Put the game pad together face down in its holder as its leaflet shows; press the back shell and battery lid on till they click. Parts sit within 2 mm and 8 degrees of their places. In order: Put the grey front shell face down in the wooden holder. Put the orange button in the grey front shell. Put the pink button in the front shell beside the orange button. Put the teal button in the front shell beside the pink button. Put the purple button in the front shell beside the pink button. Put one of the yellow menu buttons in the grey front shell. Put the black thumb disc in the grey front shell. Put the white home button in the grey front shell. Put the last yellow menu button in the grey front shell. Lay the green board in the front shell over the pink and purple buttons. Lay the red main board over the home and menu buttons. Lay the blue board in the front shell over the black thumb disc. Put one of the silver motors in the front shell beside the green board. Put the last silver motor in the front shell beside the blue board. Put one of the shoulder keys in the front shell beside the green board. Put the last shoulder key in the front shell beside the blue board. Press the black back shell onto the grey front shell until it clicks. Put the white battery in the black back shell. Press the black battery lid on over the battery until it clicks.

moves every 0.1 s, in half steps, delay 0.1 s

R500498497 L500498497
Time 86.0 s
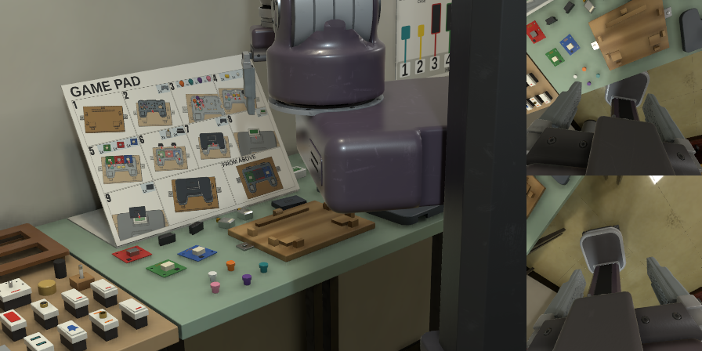C518 R594564540500600501599500511094e604450500 L505570554500600500599500511094e511458512

B502500503
B506498511
B511497523
B517495535
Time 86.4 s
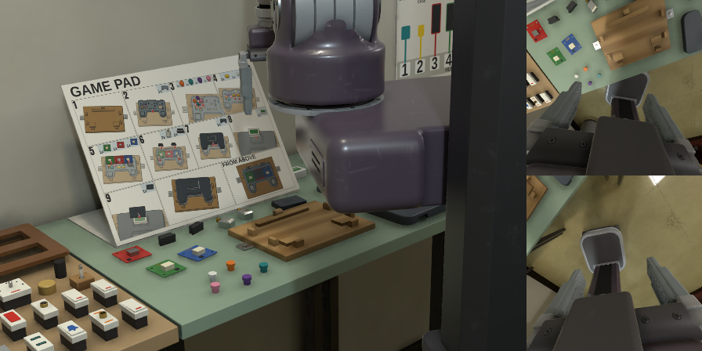C518 R592564542500600501599500513094e604450502 L503570554500600501599500513094e510458512

B522494545
B527493554
B531493562
B535492569
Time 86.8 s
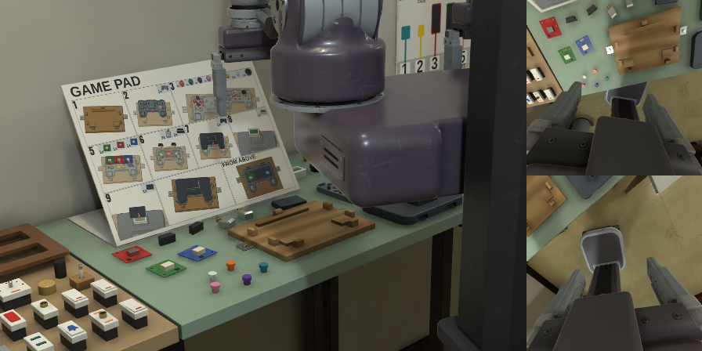C518 R582564555500600501596500527094e599450516 L492570555500600500596500527094e505458514

B538491575
B539491578
B540491580
B540491580
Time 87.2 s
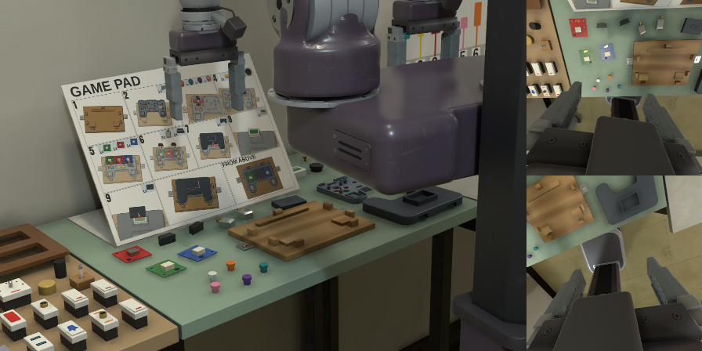C518 R560564573500600501588500548094e586450538 L473570553500600500588500548094e495458516

B539491578
B537492574
B534492568
B531493561
